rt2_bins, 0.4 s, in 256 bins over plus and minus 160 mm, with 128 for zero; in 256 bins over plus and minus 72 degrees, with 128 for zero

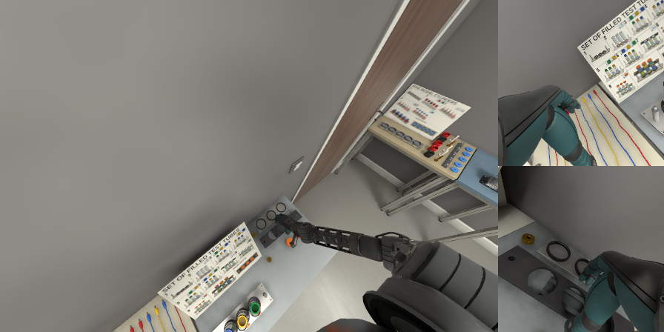R 299 -350 41, 0 0 -100, 100 0 0, 69, tips 15 5 124, 21 89 125, 4 89 125, -12 90 121. L 82 367 243, 0 0 -100, -100 2 0, 96, tips 15 12 123, 21 -106 124, 4 -106 125, -13 -107 122. Base. Camera 217 -43 1058, 45 -34 -83, -60 -80 0

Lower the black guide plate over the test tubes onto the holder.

0 128 128 115 128 128 128 99 128 132 128 128 124 128 128 125 128 128 124 128 128 128 128 128 128 128 0 128 128 128 128 128 128 128 128 128 128 128 128 128 128 128
